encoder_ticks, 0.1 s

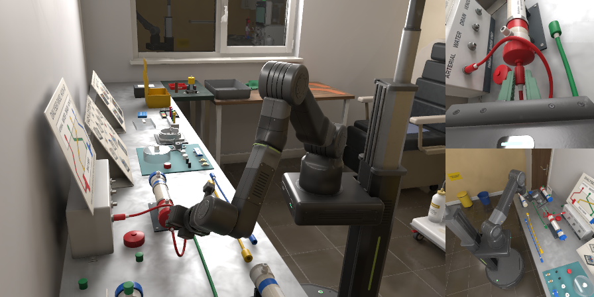R joints -52 62 79 -57 74 -2, 560 289 79, 49 -68 -54, -84 -20 -50, 16. Torso joints 506. Base. Camera 490 1222 663, -6 -93 -36, -100 6 3
1459,2758,2946,1399,2889,2029,16,506,0,0,2048

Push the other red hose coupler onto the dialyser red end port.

1469,2757,2955,1393,2887,2033,0,506,0,0,2048
